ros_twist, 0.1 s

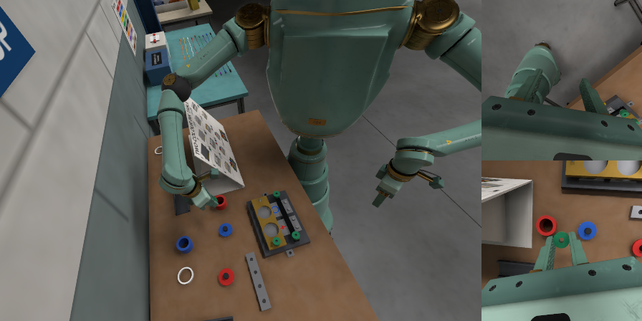R 450 -323 129, -24 24 -94, 69 73 1, 25. L 337 225 142, -1 0 -100, 84 -54 0, 66. Base. Camera 802 -66 806, -61 -23 -76, -24 97 -10

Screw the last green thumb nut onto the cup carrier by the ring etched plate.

right_twist: {linear: {x: -0.072, y: 0.150, z: -0.026}, angular: {x: 0.01, y: 0.00, z: 1.26}}
right_gripper: {position: 0.001}
left_twist: {linear: {x: 0.000, y: 0.000, z: 0.000}, angular: {x: 0.00, y: 0.00, z: 0.00}}
left_gripper: {position: 0.066}
cmd_vel: {linear: {x: 0.000, y: 0.000}, angular: {z: 0.00}}
